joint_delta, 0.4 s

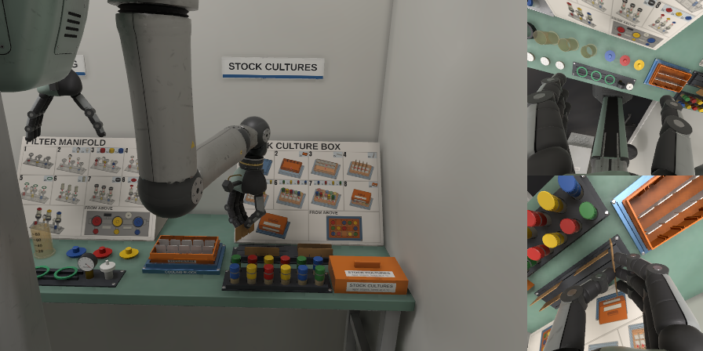R joints 0 -2 27 99 17 -101 -92, 407 -400 103, 0 10 -100, 67 74 7, 0, tips 0 -8 144, 23 6 146, 0 6 147, -23 7 146. L joints 99 12 -106 99 -75 7 -94, 485 13 334, 0 0 -100, 0 -100 0, 126, tips 0 76 145, 23 -74 147, 0 -74 147, -23 -74 147. Torso joints 931. Base. Camera -487 -269 529, 93 -18 -32, -19 -98 1

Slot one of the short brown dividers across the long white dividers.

R479481418523447471385500t500510496i500496498m500493497r500496498 L501501500501500500500500 B500500500
